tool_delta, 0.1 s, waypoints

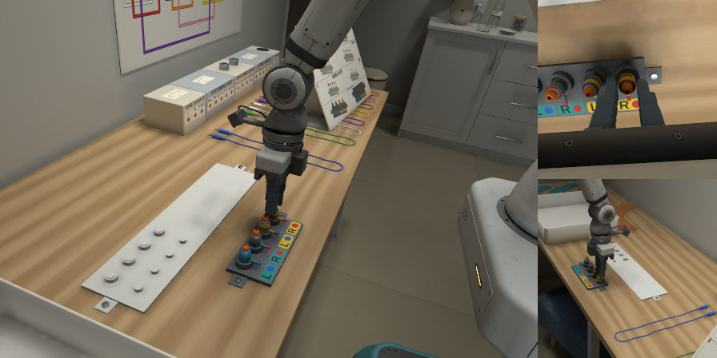R 50 413 590, 0 100 0, 37 0 93, 20. Base. Camera 464, 5 52 85, 100 -10 0

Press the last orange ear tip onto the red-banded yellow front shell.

R500499487500501501500 B501500500
